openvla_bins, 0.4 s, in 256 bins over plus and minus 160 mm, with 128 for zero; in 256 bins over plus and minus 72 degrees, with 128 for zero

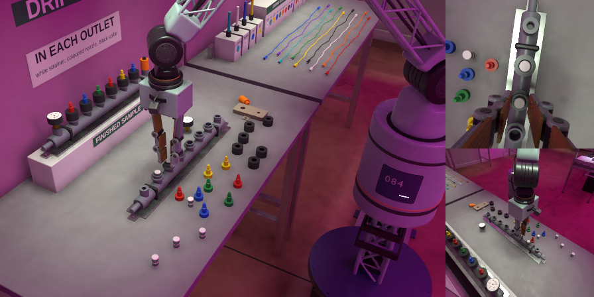R -156 22 1363, -4 81 59, -89 -30 35, 29. Base. Camera 919, 4 -81 -59

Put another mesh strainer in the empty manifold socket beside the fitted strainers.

128 143 74 128 128 128 46 128 128 128
